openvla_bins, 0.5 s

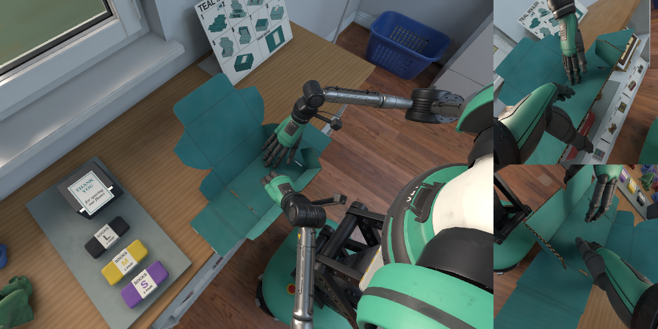R 154 -63 879, 16 24 96, -69 72 -6, 30, tips 56 104 74, 27 142 99, 4 157 97, -17 145 97, -40 123 85. L 104 96 772, -5 41 91, 30 88 -38, 96, tips 15 13 122, 21 -106 124, 4 -107 126, -13 -107 122, -28 -105 102. Base. Camera 1545, 3 -46 -89

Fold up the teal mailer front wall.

128 128 128 128 128 128 41 128 128 128 128 129 126 129 127 129 128 128 128 128 128 128 119 123 133 88 128 83 255 128 127 128 128 128 128 128 128 128 128 128 128 128 128 128 128 128 128
